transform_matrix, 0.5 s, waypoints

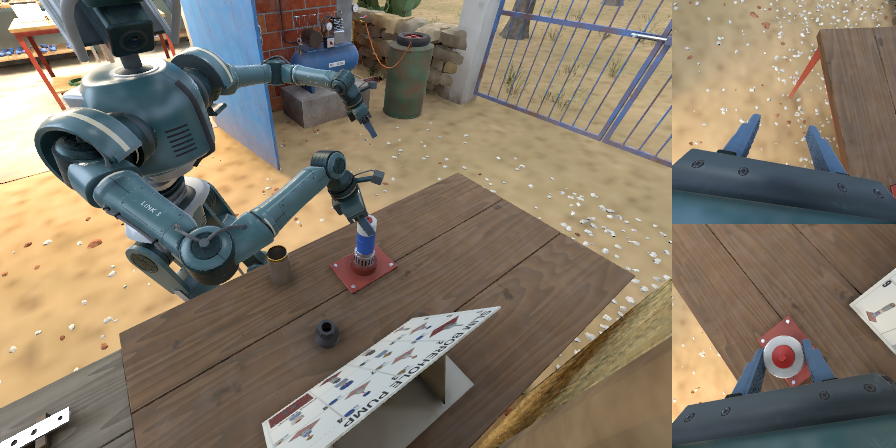R 576 -55 182, 45 14 -88, 31 -95 1, 49. L 533 440 196, 47 20 -86, 40 -91 1, 64. Base. Camera 603 -638 725, -14 71 -69, 98 18 -1
right matrix: 0.839 0.308 0.449 0.576 0.275 -0.951 0.140 -0.055 0.470 0.006 -0.883 0.182; gripper: 0.049
left matrix: 0.787 0.404 0.467 0.533 0.353 -0.915 0.198 0.440 0.507 0.009 -0.862 0.196; gripper: 0.064
base: 0.000 0.000 0.000

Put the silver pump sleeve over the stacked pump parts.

right matrix: 0.839 0.313 0.445 0.575 0.281 -0.950 0.139 -0.054 0.467 0.008 -0.884 0.181; gripper: 0.064
left matrix: 0.787 0.404 0.466 0.533 0.353 -0.915 0.197 0.441 0.506 0.009 -0.862 0.196
